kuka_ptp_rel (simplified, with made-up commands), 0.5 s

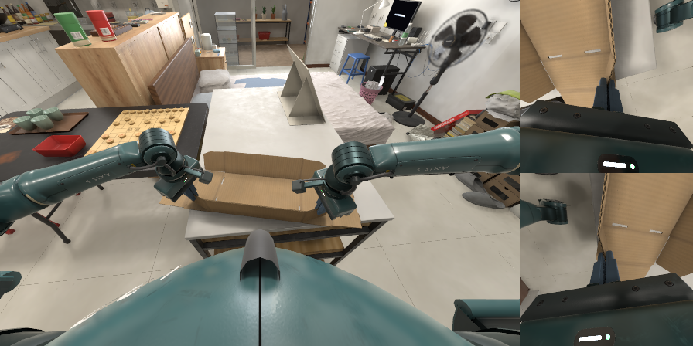R joints 95 48 -111 129 -106 75 -23, 359 -169 79, 13 -2 -99, 95 28 12, 2. L joints 60 53 -70 120 -114 91 -56, 408 202 74, 13 -2 -99, -86 49 -12, 2. Torso joints 360. Base. Head 0 48. Camera 107 0 506, 67 0 -74, 0 -100 0

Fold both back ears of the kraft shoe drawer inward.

R: PTP_REL {A1 2.79, A2 -8.37, A3 -1.61, A4 -7.42, A5 4.33, A6 -2.67, A7 -56.82}
R: GRIP(0.0)
L: PTP_REL {A1 6.86, A2 -7.03, A3 -6.61, A4 -5.24, A5 1.44, A6 -1.24, A7 -53.34}
L: GRIP(0.2)
